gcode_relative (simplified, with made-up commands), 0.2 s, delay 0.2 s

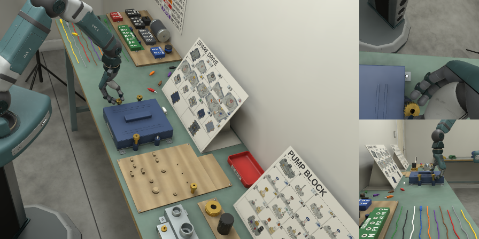R 279 433 69, 60 1 -80, -80 -1 -60, 27, tips 15 26 125, 24 68 125, 6 68 125. Base. Camera 782 -706 1109, -15 73 -67, 94 30 12

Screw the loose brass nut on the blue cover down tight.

G91 G1 X2.3 Y0.3 Z-0.8 A0.0 B0.0 C-0.2 S26.7
